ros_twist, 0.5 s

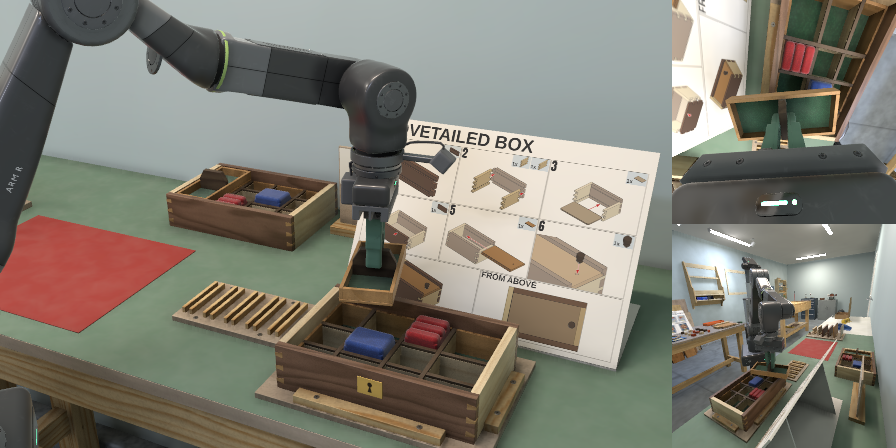R 645 20 989, -4 -3 -100, -49 -87 5, 9. Base. Camera 284 -919 1504, 28 86 -42, 95 -32 -2

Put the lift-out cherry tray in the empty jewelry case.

twist: {linear: {x: 0.095, y: -0.237, z: -0.010}, angular: {x: -0.02, y: -0.01, z: -0.45}}
gripper: {position: 0.000}
cmd_vel: {linear: {x: 0.000, y: 0.000}, angular: {z: 0.000}}
